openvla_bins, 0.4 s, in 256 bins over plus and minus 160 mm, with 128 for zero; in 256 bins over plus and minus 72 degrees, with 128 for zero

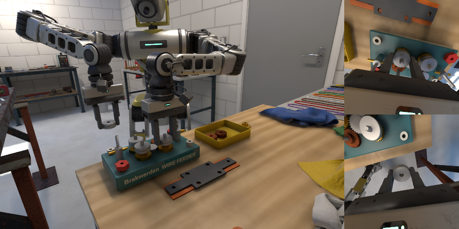R -203 27 615, 5 95 32, -84 21 -50, 43. L -21 69 560, 4 94 33, -84 21 -50, 43. Base. Camera 327, -5 -95 -32

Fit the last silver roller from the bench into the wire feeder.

128 128 128 128 128 128 77 128 130 128 128 128 128 122 128 128 128
